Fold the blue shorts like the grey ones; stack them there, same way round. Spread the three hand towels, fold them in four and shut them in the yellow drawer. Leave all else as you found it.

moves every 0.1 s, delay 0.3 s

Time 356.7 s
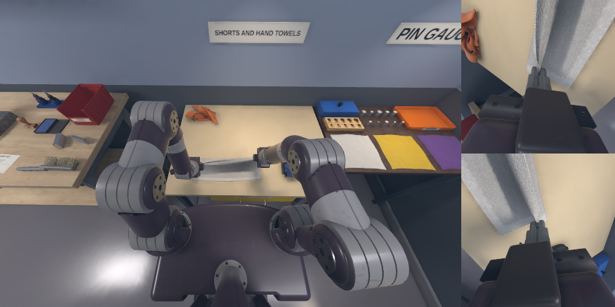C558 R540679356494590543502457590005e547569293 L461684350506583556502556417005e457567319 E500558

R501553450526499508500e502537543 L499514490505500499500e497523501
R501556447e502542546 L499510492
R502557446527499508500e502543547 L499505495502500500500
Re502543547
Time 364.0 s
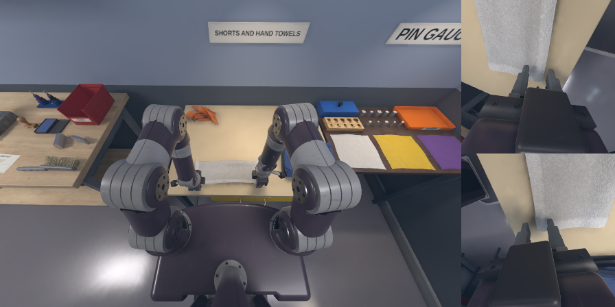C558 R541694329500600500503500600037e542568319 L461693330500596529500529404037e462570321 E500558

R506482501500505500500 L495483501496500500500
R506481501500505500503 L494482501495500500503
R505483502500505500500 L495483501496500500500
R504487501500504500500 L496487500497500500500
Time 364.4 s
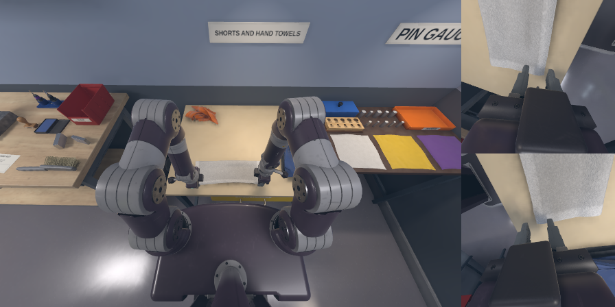C558 R543689329499600500511500599037e543563319 L459688329500597523500523403037e459564319 E500558

R503493500 L498493500
L499497500
hold
hold
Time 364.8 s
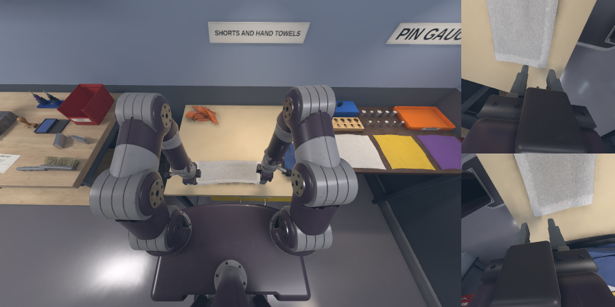C558 R545682330499600501517500599040e545556320 L457682330500598517500517402040e457556315 E500558

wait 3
R500499500
R499499501
hold
hold
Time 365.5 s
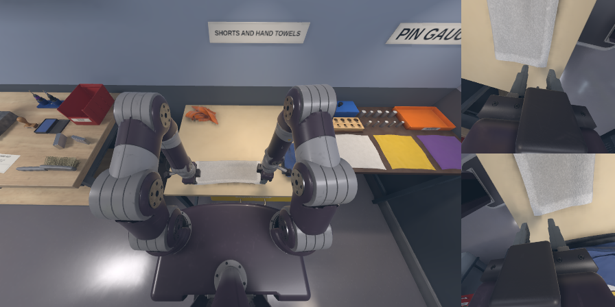C558 R545682330499600500517500599040e546556320 L457682330500598517500517402040e457556314 E500558

hold
R496499503500495502497 L504500503495500500497
R492499506500490505494 L507500506491500500500
R491499507500490506500 L508500507490499500497
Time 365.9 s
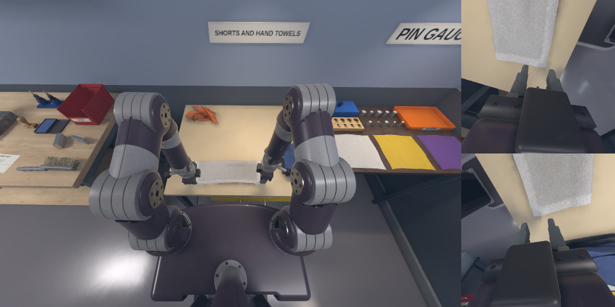C558 R545682330499600500517500599040e545556320 L457682330500598517500517402040e457556314 E500558

R493499506501492505500 L507499507491499500500
R493499504501492504500 L506499505492500500500
R495499502500495503500 Le505499523
L501500500
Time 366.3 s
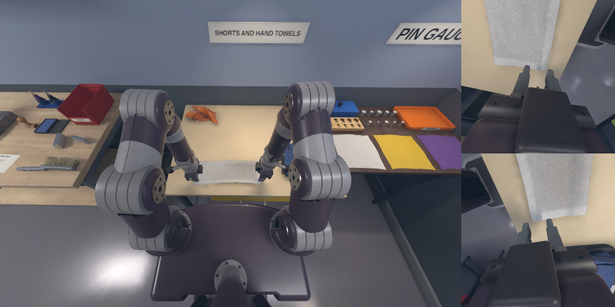C558 R542682333493600500506500600034e546556322 L459682333500600506500506400034e458556317 E500558

L501500499
Le501497517
L500499499
Le501499513
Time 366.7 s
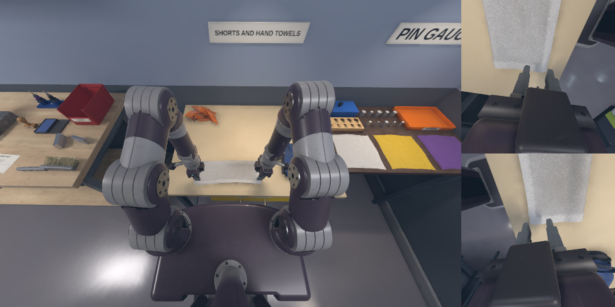C558 R540682334490599500500500600034e546556323 L461682334500600500500500400034e459556320 E500558

R500499499 Le501500507
Le501499506
Le501500506
Le501500507
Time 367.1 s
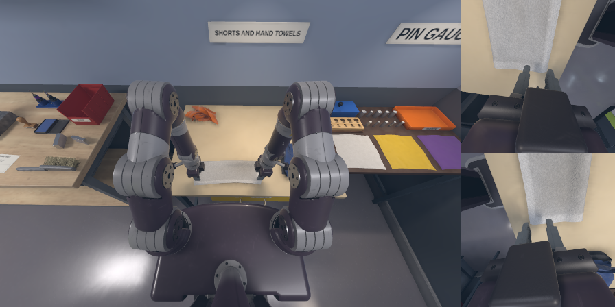C558 R540682334490599499500500600034e546556323 L461682334500600500500500400034e460556323 E500558

Le501500506
Le501500506
R500499498 Le501500506
Le501500506
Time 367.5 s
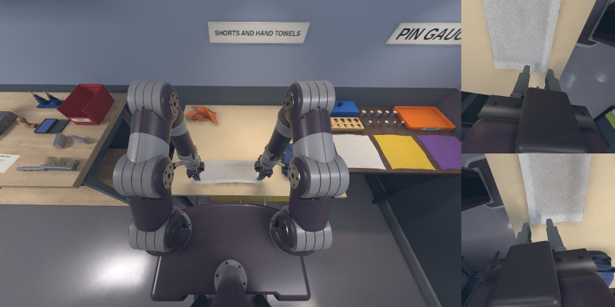C558 R540682334490599500500500600034e546556323 L461682334500600501500501400034e460556324 E500558

Le501500506
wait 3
L500499499501500500500
hold
hold
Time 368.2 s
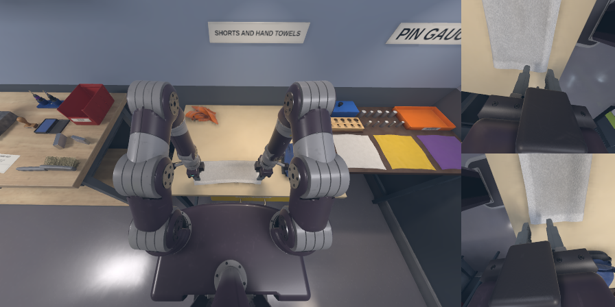C558 R540682334490599500500500600034e546556323 L461682334500600501500501400034e460556324 E500558

hold
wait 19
R504493509500504500500 L501498502500496500500
R508487518499507500500 L503496504500492500500
R511484523498510500500 L505496506500490500500
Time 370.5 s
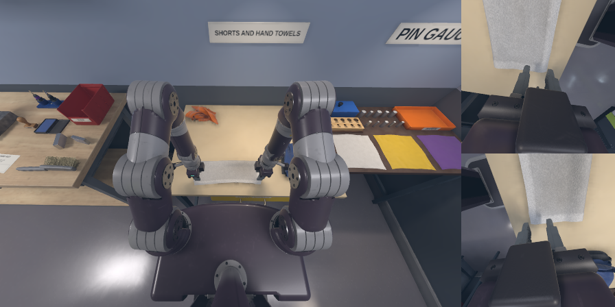C558 R540682334490599500500500600034e546556323 L461682334500600501500501400034e460555323 E500558

R513483524498511499500 L506496507500490500500
R515482525499512498500 L506496506499489500500
R517481526499513498500 L509495506499487500500
R520481529499515499500 L512496508500484500500
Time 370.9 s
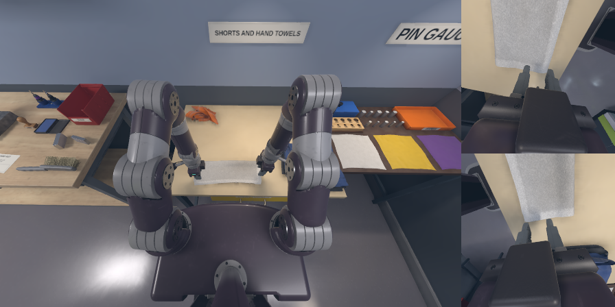C558 R542678340489599500509501600034e549552324 L462681335500600501509501400034e461555323 E500558

R522483527499517499500 L515497509500483500500
R522486524499518499500 L517499508500483500500
R522489521499517498500 L521499508500484499500
R523490520500517498500 L524499507500483499500
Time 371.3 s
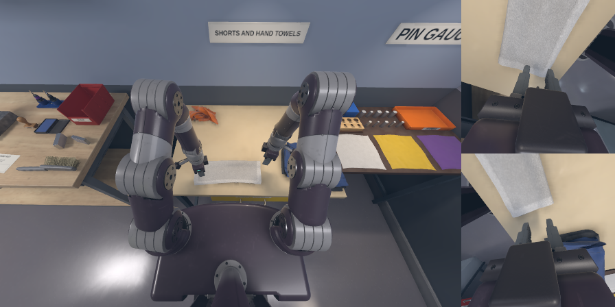C558 R550670352491600500527502596034e553550322 L466680339500600501528501404034e463554323 E500558

R525490518501517498500 L528499507500483499500
R526491516500518499500 L531499506500483500500
R526493514500518499500 L533499505500483500500
R525493512500517498500 L534499505500482499500
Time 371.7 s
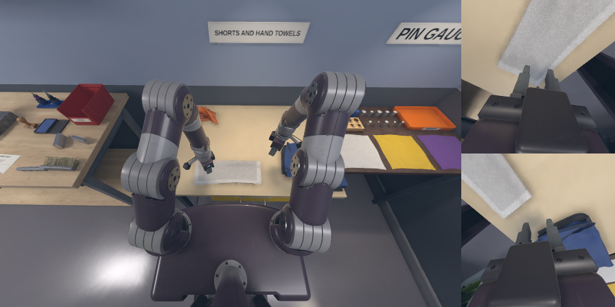C558 R559665361493600501551503586034e557550322 L474680342500600500551500414034e469555323 E500558

R524493509500517498500 L534499504500482499500
R524494506500517499500 L533499503500483499500
R523495503501518499500 L532500501500484500500
R522495502502517498500 L531500501501484501500
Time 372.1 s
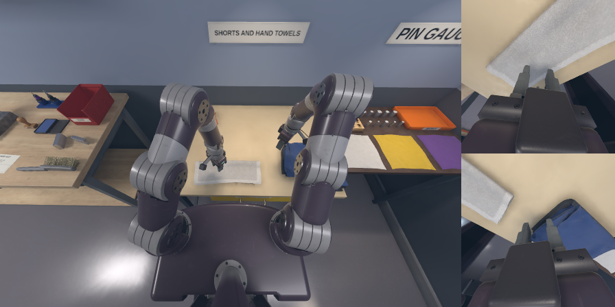C558 R570662368495600502571502570034e562552322 L487680345499600500571501429034e478557322 E500558

R522495500502517498500 L531500500501484501500
R521496499501517499500 L531501500501485501500
R521496499501517499500 L530502499501486501500
R521496499502517499500 L530503499501485501500
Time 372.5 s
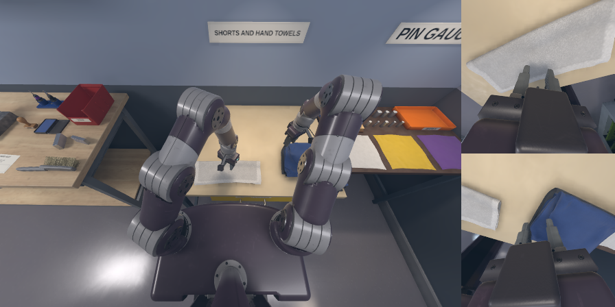C558 R580660370497600504586500550034e567552322 L501680346497600500586502448034e487559320 E500558

R521496499502517499500 L531503499500485502500
R521497499501517499500 L532504499500486502500
R521498499501517498500 L533505498501486502500
R521498499502516498500 L534507498501486502500
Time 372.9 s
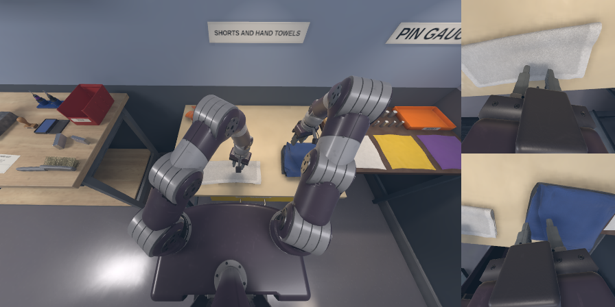C558 R589659370499600507596499527034e571552320 L514681346495600501595505469034e495563318 E500558

R521498498502509498500 L534513498501488502500
R521498499 L534519497501491503500
R517499499501500499500 L529520497501494502500
R512499499501500499500 L522517497501496502500
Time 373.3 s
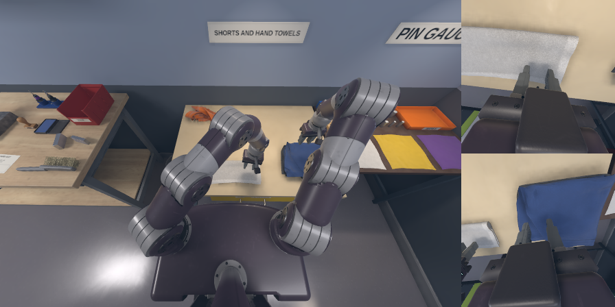C558 R598659370503600508600497503034e574553319 L528683346490600500599510489034e504571316 E500558

R506498499 L512509498
R501498499 L503503499
hold
hold
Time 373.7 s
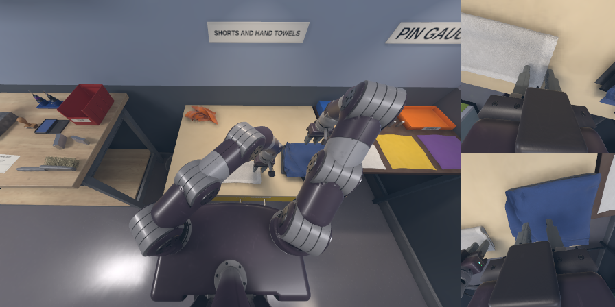C558 R606659370504599510600496500034e578554319 L540691345485599500599515500034e512583315 E500558

hold
hold
hold
hold
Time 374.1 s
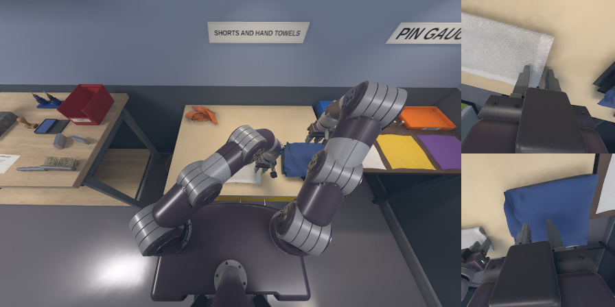C558 R606658370505599510600495500034e578554319 L542692345486599500599514500034e513585314 E500558

R498498500
hold
R499499499
hold
L499500499
L499502499
L499504499
L499505499
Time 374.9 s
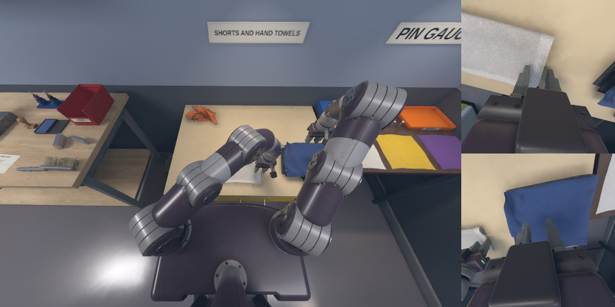C558 R606658370505599510600495500034e578554319 L542692345486599500599514500034e513584314 E500558

L499505499
L499505499
L499505500
L499505500
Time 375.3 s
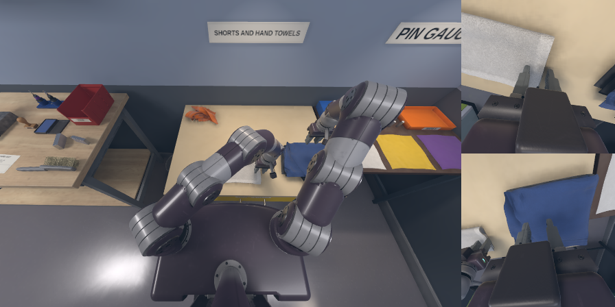C558 R606658370505599510600495500034e578554319 L542694345486599500599514500034e513586315 E500558

L499505499
L499505499
L499505499
L499506499
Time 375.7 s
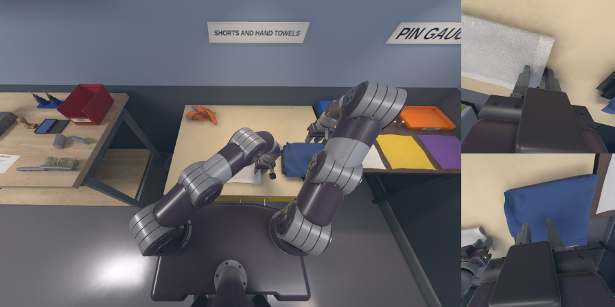C558 R606658370505599510600495500034e578554319 L541696346486599500599514500034e514588315 E500558

L499499499
hold
hold
hold
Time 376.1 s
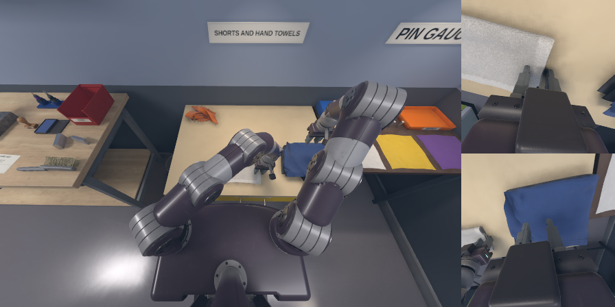C558 R606658370505599510600495500034e578555319 L542698346486599500599514500034e514589316 E500558

hold
hold
hold
hold
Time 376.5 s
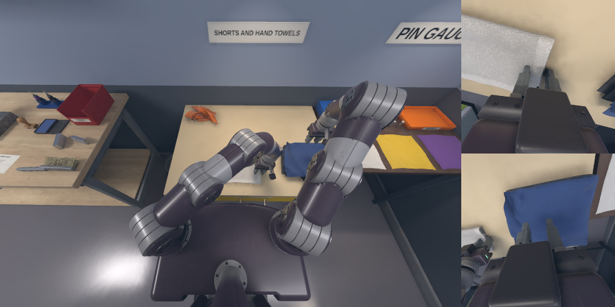C558 R606659370505599510600495500034e578555319 L541698345485599500599515500034e514589315 E500558

hold
hold
L499500499500500499493
hold
L499500499500500500497
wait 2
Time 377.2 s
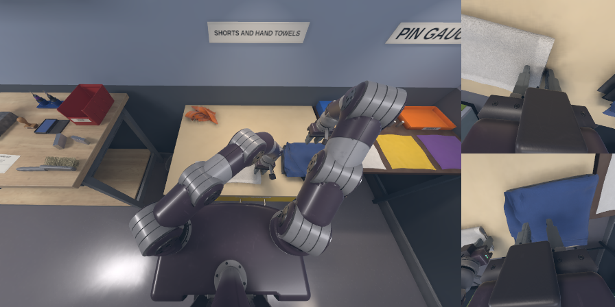C558 R606658370505599510600495500034e578554319 L541698346486599500599514500028e514589315 E500558

hold
L499500498500500499492
hold
hold
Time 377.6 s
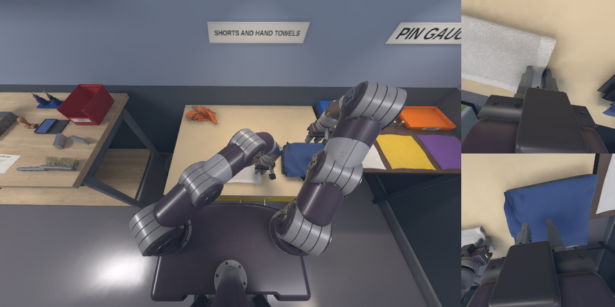C558 R606658370505599510600495500034e578555319 L541698346485599500599515500025e514589315 E500558

hold
L499500498500500500491
L499500498500500500491
L499499499
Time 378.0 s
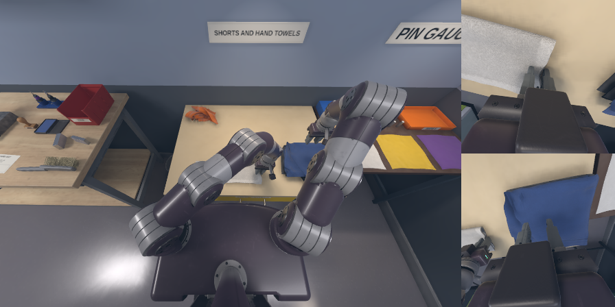C558 R606658370505599510600495500034e578555319 L542697345486599500599514500018e514589315 E500558

hold
hold
L499500499500500500503
hold
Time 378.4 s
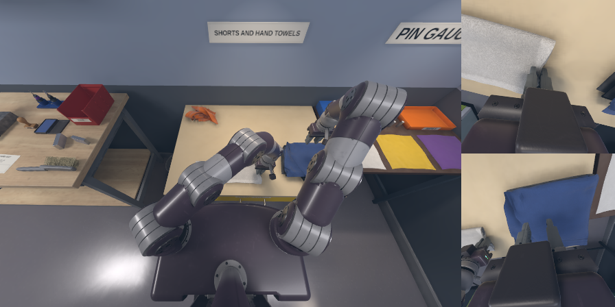C558 R606658370505599510600495500034e578555319 L542697345486599500599514500010e514588315 E500558

hold
hold
hold
L499500499500500500494
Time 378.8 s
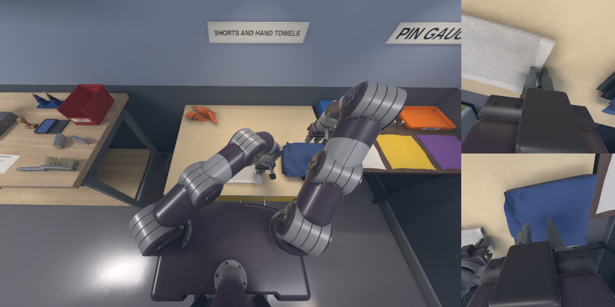C558 R606658370505599510600495500034e578555319 L542697345486599500599514500012e514588315 E500558

L499500499500500500494
hold
hold
hold
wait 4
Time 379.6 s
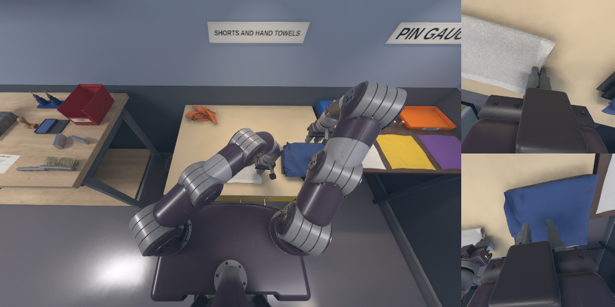C558 R606658370505599510600495500034e578555319 L542697345486599500599514500005e514588315 E500558

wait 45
L491489499500500499500
L482477499
L477471500500500498500
L477474499
L485483499500500499500
hold
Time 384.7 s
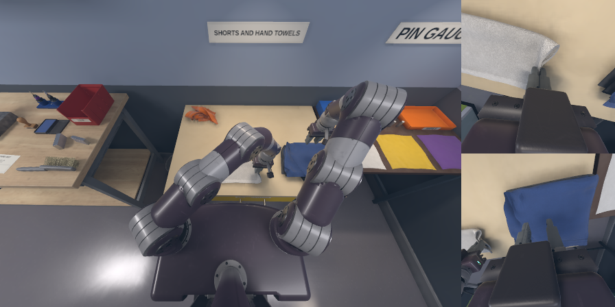C558 R606659370505599510600495500034e578555319 L537691345487599500599513500005e511583315 E500558

hold
hold
L499499499
L498498499
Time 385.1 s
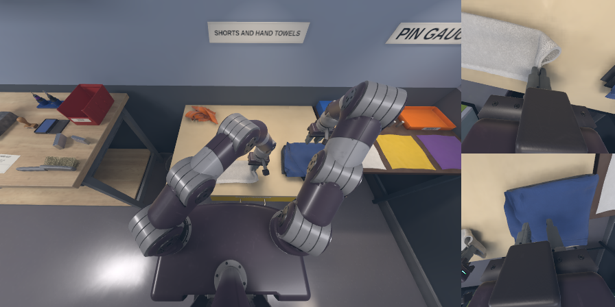C558 R606658370505599510600495500034e578555319 L533686345489599500599511500005e507574315 E500558

L493493499
L488487499500500499500
L482480499500500497500
L478476499500500497500
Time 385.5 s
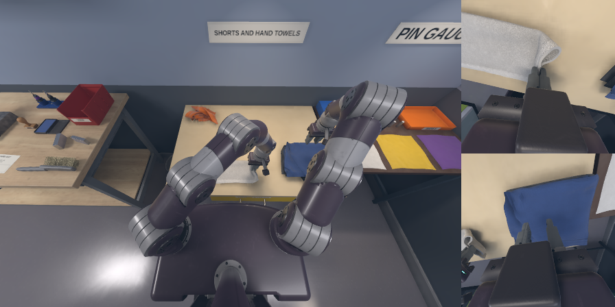C558 R606658370505599510600495500034e578554319 L532685345488599500599512500005e507574315 E500558

L475475500500500497500
L474476500499500497500
L474475499499500496500
L474475499500500495500
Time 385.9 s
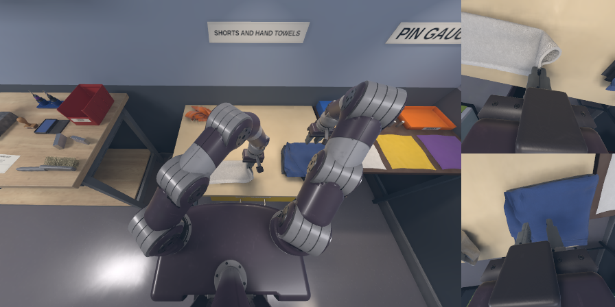C558 R606658370505599510600495500034e578554319 L525677345492600500600508500005e501566314 E500558

L473475499500500494500
L472477499500499494500
L471482499500499494500
L470487499500500493500
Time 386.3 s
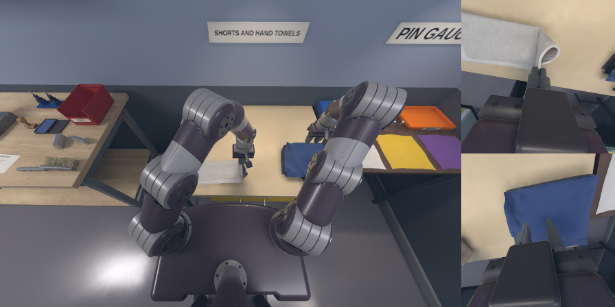C558 R606658370505599510600495500034e578555319 L514667346499600500600501500005e491555312 E500558

L468492499500500492500
L466495500500500491500
L466500499500500491500
L469504499500501491500
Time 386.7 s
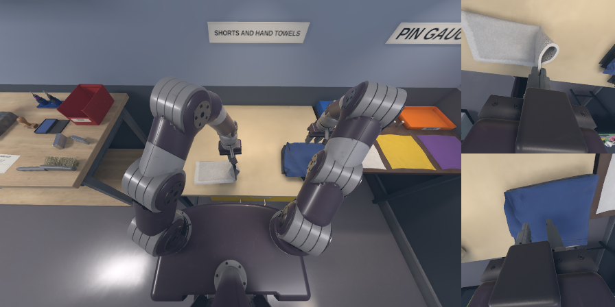C558 R607658370505599510600495500034e578555319 L503660346510600500600490500005e479547310 E500558

L470511499500501491500
L471517499500500491500
L471521499500500492500
L473522499501500492500
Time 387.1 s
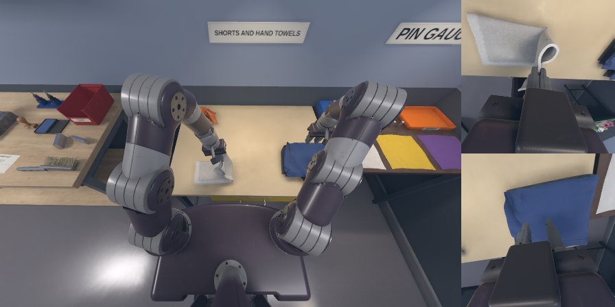C558 R607658370505599510600495500034e579555319 L490661346524597500597476500005e468545311 E500558

L473522498501501493500
L473521498500501494500
L474521499500500494500
L476521499501500494500
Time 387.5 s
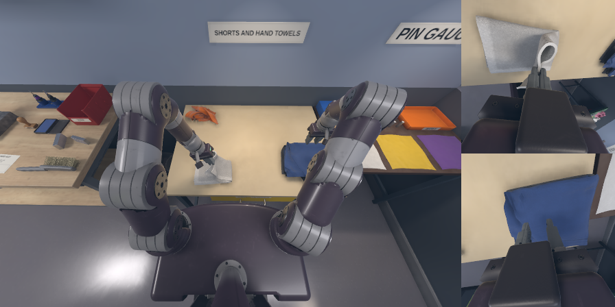C558 R607658370505599510600495500034e579555319 L478670345536593500593464501005e457552317 E500558

L480518499501500495500
L484514499500500497500
L491508499500500498500
hold
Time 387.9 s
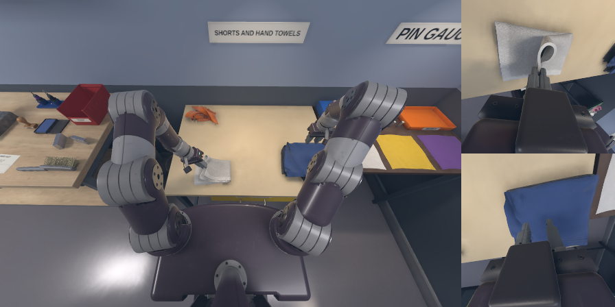C558 R607658370505599510600495500034e579555319 L468679345545589500589455500005e447561322 E500558

hold
hold
L500499499
hold
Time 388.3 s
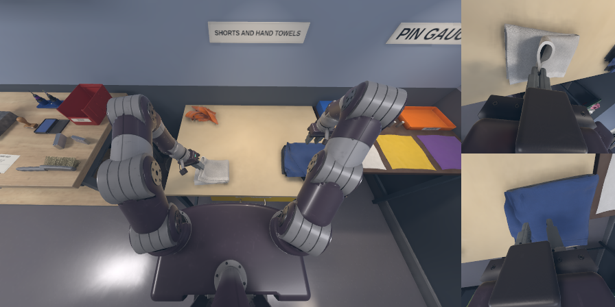C558 R607658370505599510600495500034e579555319 L465682345547588500588453500005e442565324 E500558

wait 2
L497502499
L493505498500500498500
L490508498500500497500
L488510498500500496500
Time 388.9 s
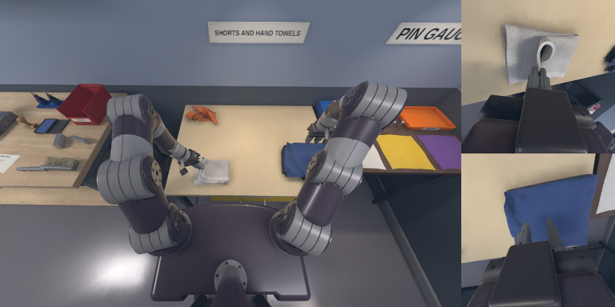C558 R607658370505599510600495500034e579555319 L465682346547588500588453500005e442565324 E500558

L488512498500499496500
L489512498500499496500
L490513499501500495500
L491513499501500495500
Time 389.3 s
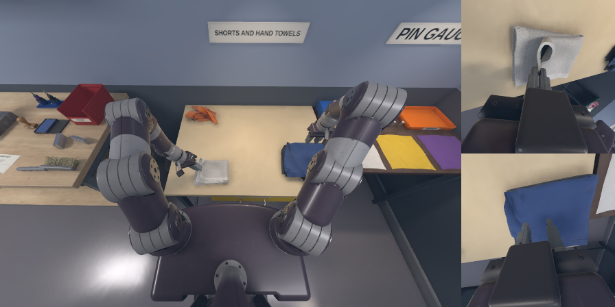C558 R607658370505599510600495500034e579555319 L461686345551586500586449500005e438569325 E500558

L493511498500500496500
L495508498500500497500
L497504499
hold
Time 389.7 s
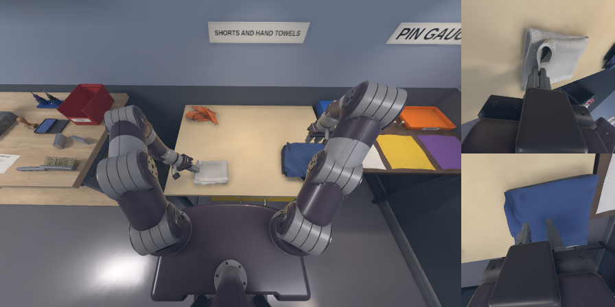C558 R607658370505599510600495500034e579555319 L458692345557582500582443500005e431577327 E500558

hold
hold
L498497500500500500512
L495494500500500500513
L490493499
